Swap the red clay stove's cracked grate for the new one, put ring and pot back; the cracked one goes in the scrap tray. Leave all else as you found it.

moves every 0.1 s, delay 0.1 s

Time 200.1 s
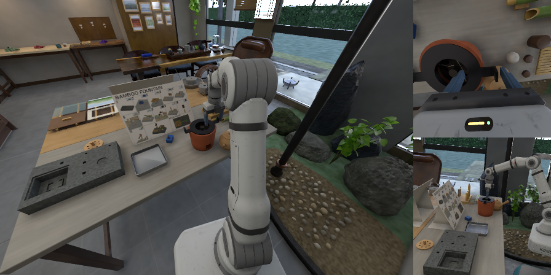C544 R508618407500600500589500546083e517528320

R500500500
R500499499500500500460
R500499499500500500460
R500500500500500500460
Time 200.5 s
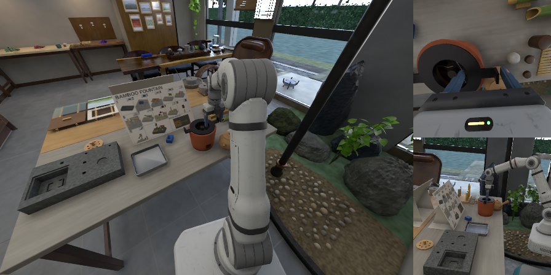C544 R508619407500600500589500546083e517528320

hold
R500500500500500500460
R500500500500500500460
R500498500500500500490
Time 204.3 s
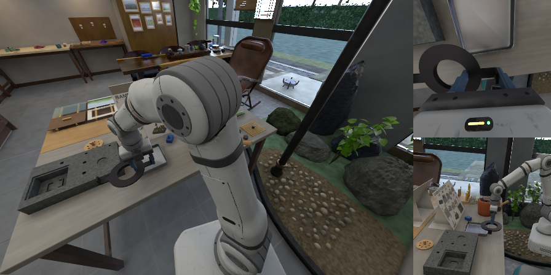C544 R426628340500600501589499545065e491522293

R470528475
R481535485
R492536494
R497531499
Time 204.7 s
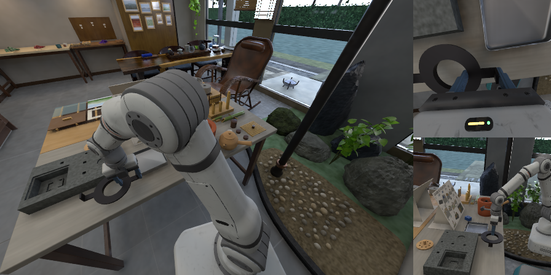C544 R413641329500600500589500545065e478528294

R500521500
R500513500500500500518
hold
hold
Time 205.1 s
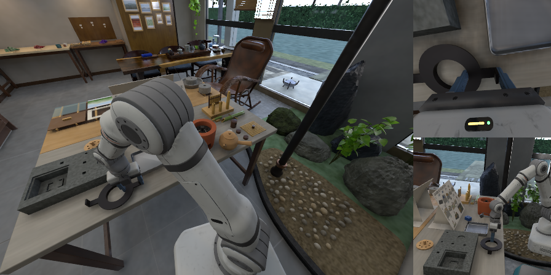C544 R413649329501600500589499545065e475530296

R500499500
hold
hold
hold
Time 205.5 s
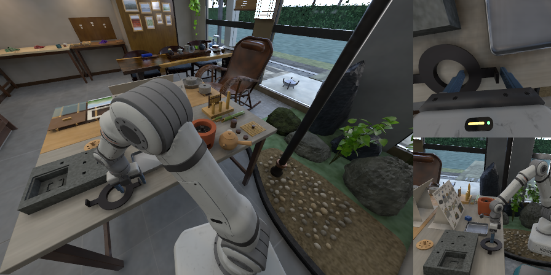C544 R413649329500600500589500545083e475530296

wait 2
R500489500
R501477501
R504465503
R509462508500500500495
R520465518
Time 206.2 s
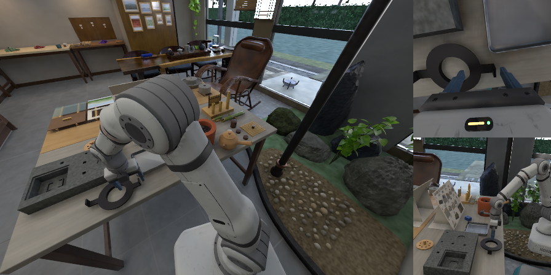C544 R413641330500600500589500545083e479528294

R531470528500500500491
R538476535
R540481537500500500495
R541484537
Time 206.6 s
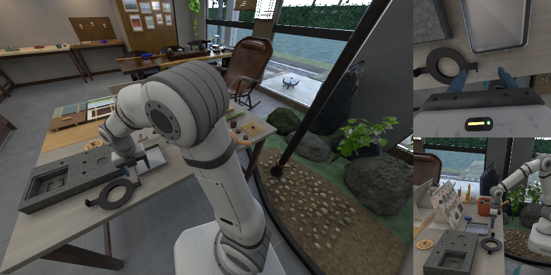C544 R426628341500600500589500545070e492522294

R541485537500500499496
R541484538
R541485538500500500496
R541485538
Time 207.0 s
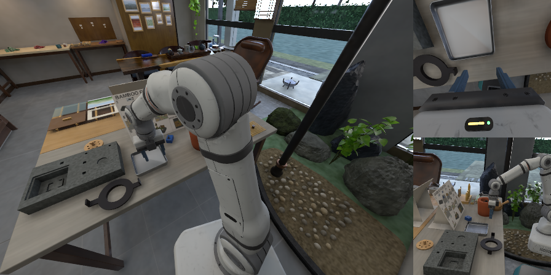C544 R441622354500600500589500545065e498521295

R541485538500500500495
R541486538
R541486538501499499496
R541486538
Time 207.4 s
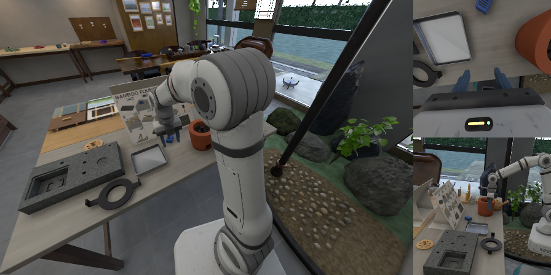C544 R458616369499600499589501545056e505520298

R541486538501500499496
R542487538
R541487538500500500495
R540489537
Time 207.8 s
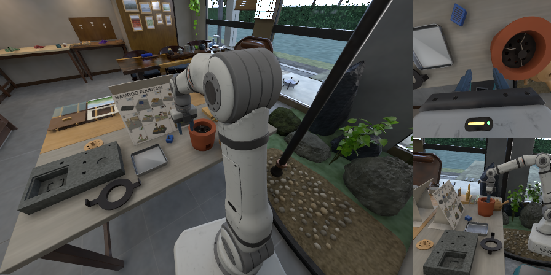C544 R477610385500600500589500545044e510522304

R538492535
R531496528
R521500519
R510501509
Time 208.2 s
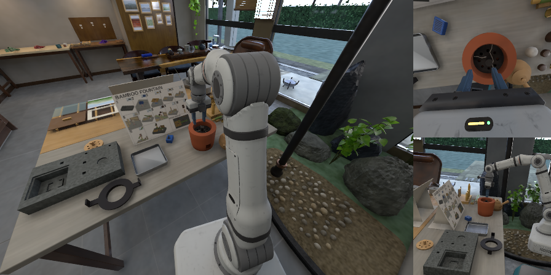C544 R491608398499600500589501545043e512524311

R503501503
hold
hold
R500510500
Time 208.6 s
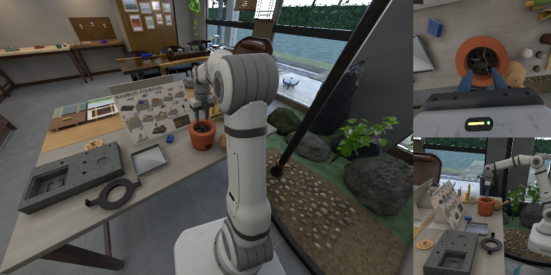C544 R493608399500600500589500545043e513524312

R500521500
R500533500500500499500
R500535500
R500529499
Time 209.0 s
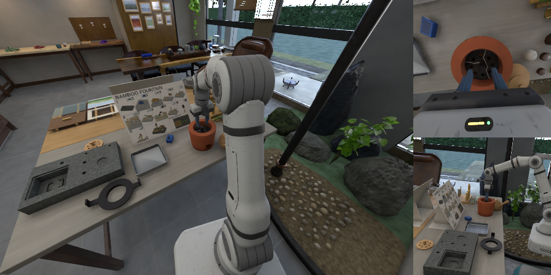C544 R493619399500600500589500545043e512526315

R500518499
R500508500
hold
hold
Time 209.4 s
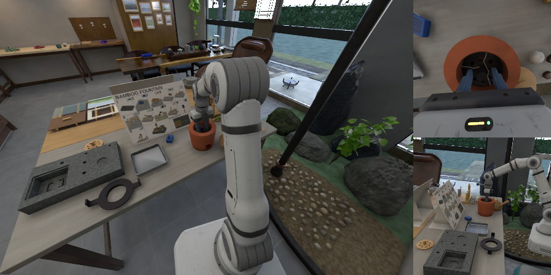C544 R493624399500600500589500545043e511527317

R500500500500500500460
R500500499500500500460
R500500500500500500460
hold
R500499500500500500466
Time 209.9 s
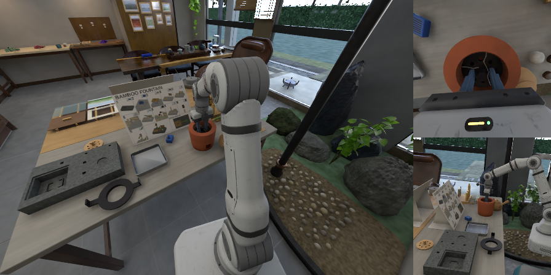C544 R493624399500600500589500545025e511527317

hold
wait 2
R500499500
R500493500
R500485500
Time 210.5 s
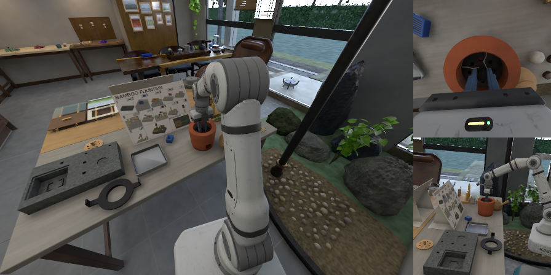C544 R493624399500600500589500545021e511527317

R500474500
R500467500
R500468500
R500476499
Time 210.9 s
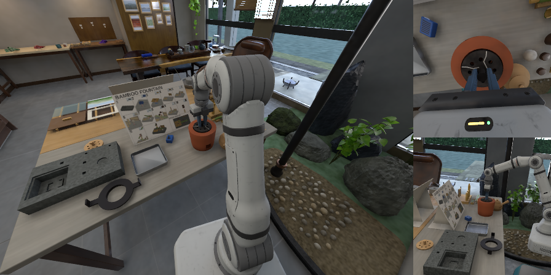C544 R492612399500600500589500545021e512525313

R500487500
hold
hold
hold
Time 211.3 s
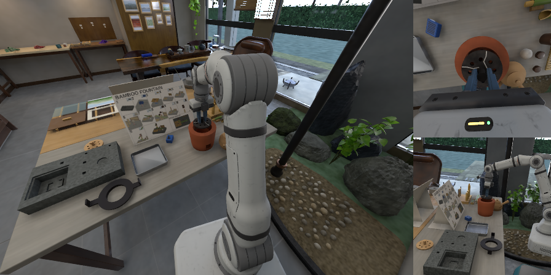C544 R492609399500600500589500545021e512524312

R494491496
R485484492
R469485485
R455495479
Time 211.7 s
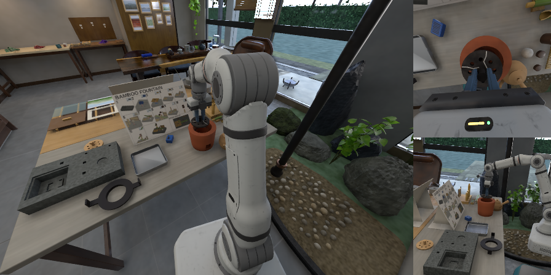C544 R487605397500600500589499545021e511524310

R447506476
R446511475
R447516475
R446518475
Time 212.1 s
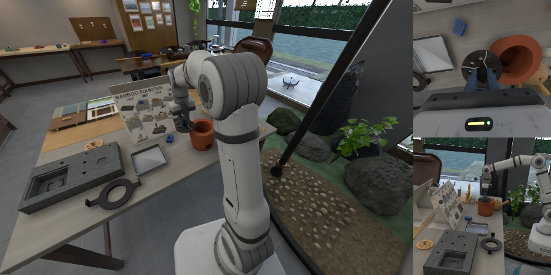C544 R465608387501600500589499545021e504524307

R447520475
R447521476
R449523476
R449525476
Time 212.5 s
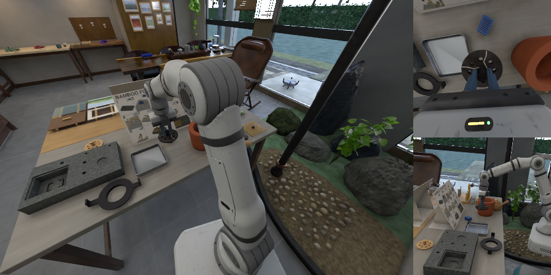C544 R444617378501600500589499545021e495526308

R451529477
R454533479
R461540482
R469544485
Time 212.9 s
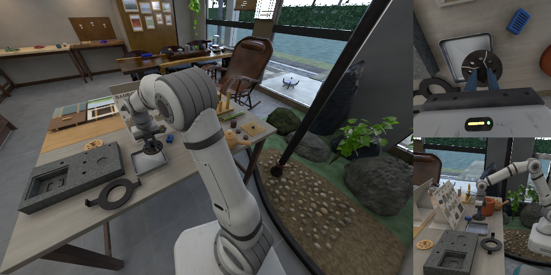C544 R427628371501600500589499545021e486530309

R482542491
R493535497
R500523500
R501514500500500501521
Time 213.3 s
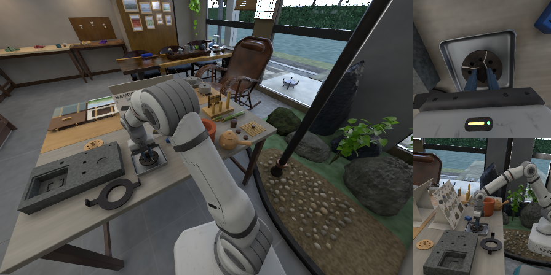C544 R420644368501600500589499545021e477536313

R500505500
R500501500500500500500
R500500500
hold
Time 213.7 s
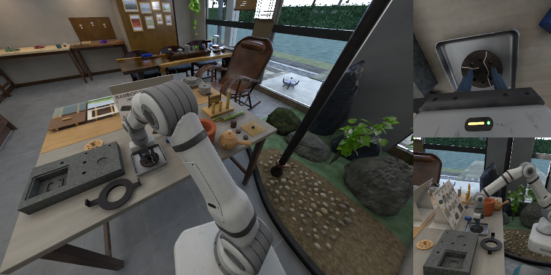C544 R420647368500600500589500545042e477537314

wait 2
R500489500
R500477500
R498463503500501500500
R494458509
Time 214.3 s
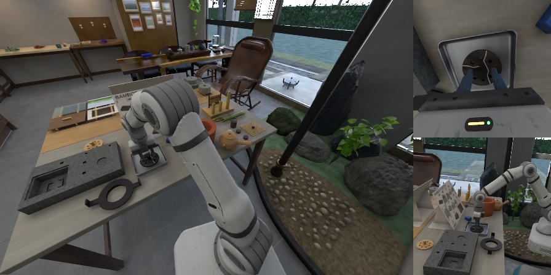C544 R420643368500600500589500545042e478536313

R487462520500503500500
R482472528500504500500
R482483528500505500500
R486490522
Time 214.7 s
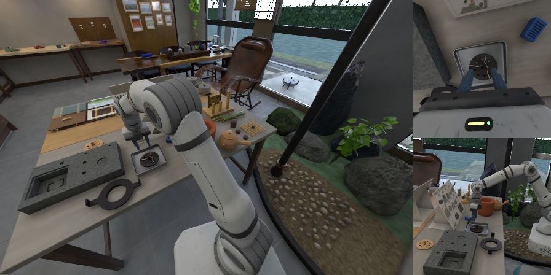C544 R416628375500600500591500542042e478536314

R493495512500502500500
hold
hold
R500499499
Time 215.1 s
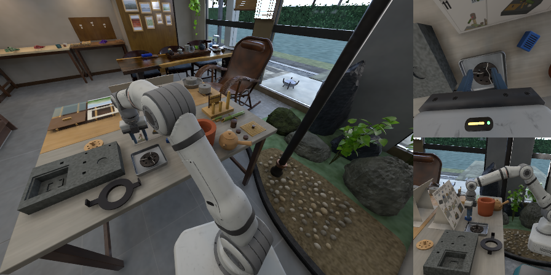C544 R412625381500600500592500539042e475540317

hold
hold
B500500501
R500500500 B501500508
B502500522
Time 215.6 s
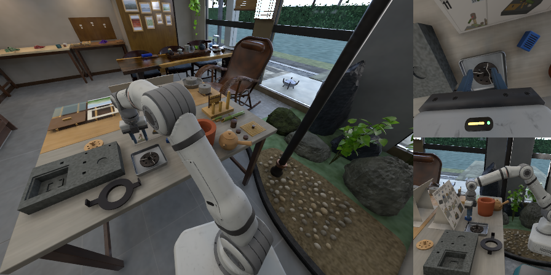C544 R412625381500600500592500539042e475540317

R499500500 B504500541
R499500498 B506501560
R498500499 B508502576
R499500499 B509503590
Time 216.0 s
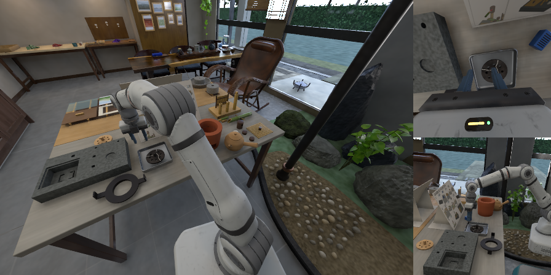C544 R412626380500600500592500539042e475540317

B510504597
R499501499 B511506599
R500500499 B511508595
B510510584
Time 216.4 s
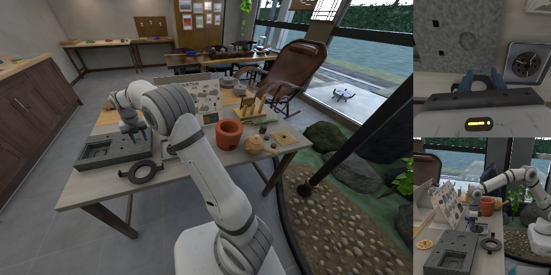C544 R412625380500600500592500539042e477540318

B508511568
R501499500 B507514548
R500501502 B504515527
R502500502
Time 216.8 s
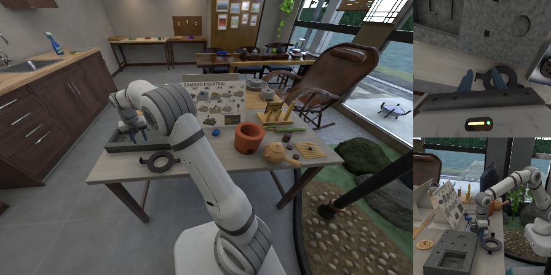C544 R412626380500600500592500539042e476540317

R503499501 B504517502
B514517500
R499501500 B527517495
R499501502 B537515485
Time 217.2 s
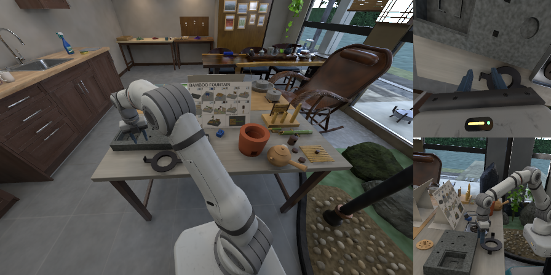C544 R412625381500600500592500539042e475540318

B545514481
B548514479
B548513478
R501500500 B544512477
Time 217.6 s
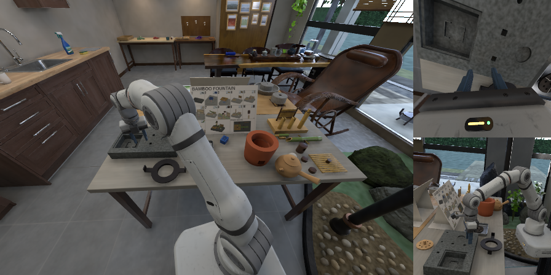C544 R412625381500600500592500539042e475540317

B537512477
B527512476
B515512476
hold
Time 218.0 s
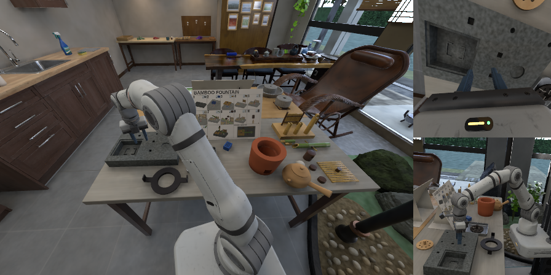C544 R412626381500600500592500539042e475540317

hold
hold
R499500499
hold
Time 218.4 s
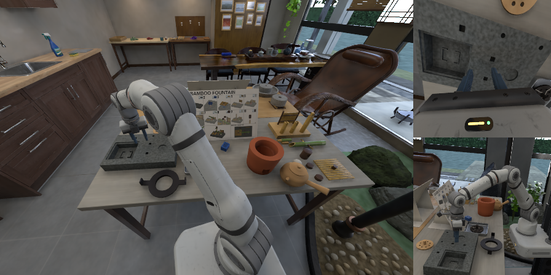C544 R413626381500600500592500539042e475540317

hold
hold
hold
R502502510 B500500500
R503504521
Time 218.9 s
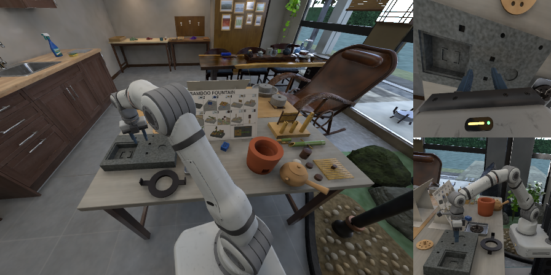C544 R412625381500600500592500539042e475541318

R506507535500501500500
R507509544500502500500
R508510551
R508510552500502500500
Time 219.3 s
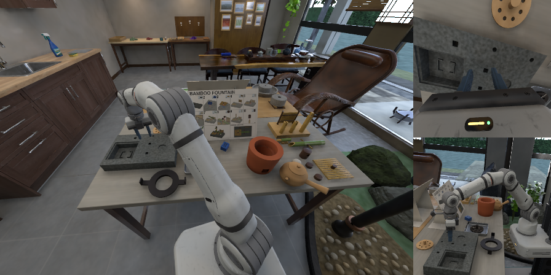C544 R415628393500600500592500538042e474546325

R508510553
R508511553
R508510551501501500500
R507509547501502500500
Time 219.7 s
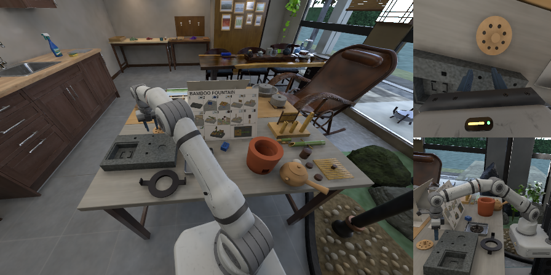C544 R419632416500600499593500536042e472567343

R505507538
R504505526
R502502513
hold
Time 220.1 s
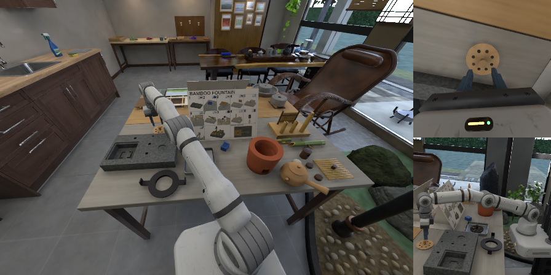C544 R421635430500600500594500535042e470587352

hold
hold
hold
R499508500
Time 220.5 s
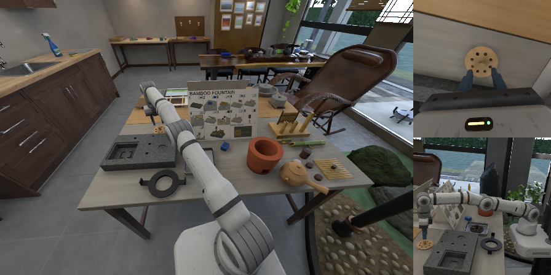C544 R421635430500600500594500535042e470588352

R498517501
R498526501
R499528500
R500522500
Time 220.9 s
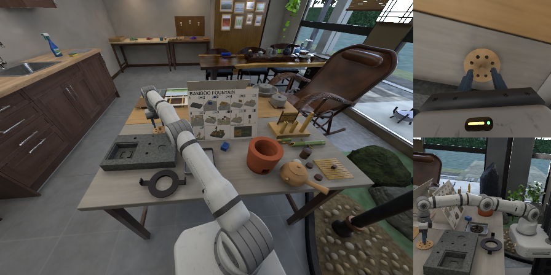C544 R421644431500600500594500535042e470588352

R500514500
R500507500
hold
hold
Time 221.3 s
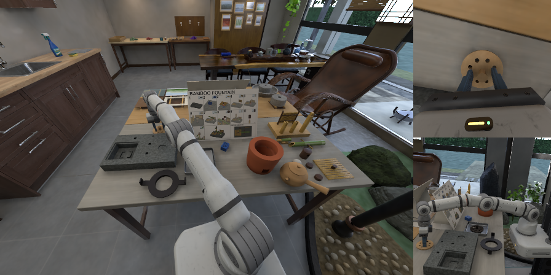C544 R421648431500600500594500535042e470588352

R500500500500500500460
R500500500500500500460
R500500500500501500460
R500500500500501500461
hold
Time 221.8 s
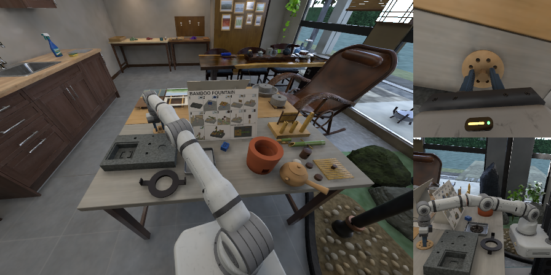C544 R421648431500600500594500534026e470588352

hold
R499498500
R500492500
R500485500
